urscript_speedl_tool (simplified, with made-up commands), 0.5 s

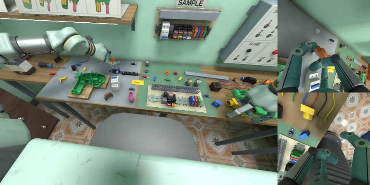R 434 391 178, 0 100 0, -13 0 -99, 78, tips 0 26 105, 50 29 147, -50 29 147. L -162 360 503, 38 72 58, 44 -69 57, 45, tips 0 -27 106, 29 -12 149, -30 -13 150. Base. Head 7 55. Camera 472, 0 82 58, 100 0 0

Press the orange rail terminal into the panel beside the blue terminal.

right: speedl(in_tool([0.001, 0.000, 0.000, 0.00, 0.00, 0.00]), a=5)
right: rq_move(115)
right: set_thumb([0.000, 0.000, 0.000])
right: set_index([0.000, 0.000, 0.000])
right: set_middle([0.000, 0.000, 0.000])
left: speedl(in_tool([-0.240, 0.044, 0.020, 0.13, -0.42, 0.40]), a=5)
left: rq_move(201)
left: set_thumb([0.000, 0.000, 0.000])
left: set_index([0.000, 0.000, 0.000])
left: set_middle([0.000, 0.000, 0.000])
set_base([0.000, 0.000, 0.000])
set_head([0.00, 0.00])
